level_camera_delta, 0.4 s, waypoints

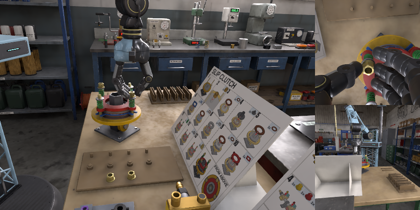R -77 275 724, 0 100 0, -100 0 -5, 17, tips 0 -20 176, 30 16 178, 0 20 179, -30 18 178. Base. Camera 1308, 2 41 91, 100 -4 0

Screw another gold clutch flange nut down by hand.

R502501499500592500484t500518492i500490496m500486495r500491496 B500500500
